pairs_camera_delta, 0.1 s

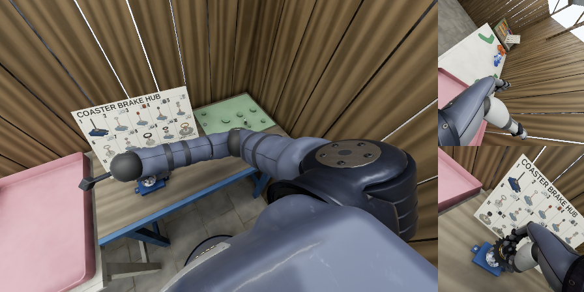R -286 88 594, -2 56 83, -50 -73 48, 14, tips 13 31 123, 28 58 124, 7 62 125, -10 43 56, -22 41 51. L -610 98 151, -60 -69 41, 75 -66 -2, 96, tips 15 12 123, 21 -106 124, 4 -106 125, -13 -107 122, -28 -104 102. Base. Head -36 55. Camera 1518, 0 -58 -82

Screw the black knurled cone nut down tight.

R: position x=+0 y=-1 z=+0 rotation rx=+0.5 ry=+7.4 rz=+9.5 grip=-14 thumb thumb_x=+9 thumb_y=+38 thumb_z=-19 index index_x=-9 index_y=-20 index_z=-10 middle middle_x=-2 middle_y=-19 middle_z=-9 ring ring_x=+0 ring_y=+0 ring_z=+0 little little_x=+0 little_y=+0 little_z=+0 | L: position x=-1 y=+0 z=+1 | head pan=+0.1 tilt=+0.0
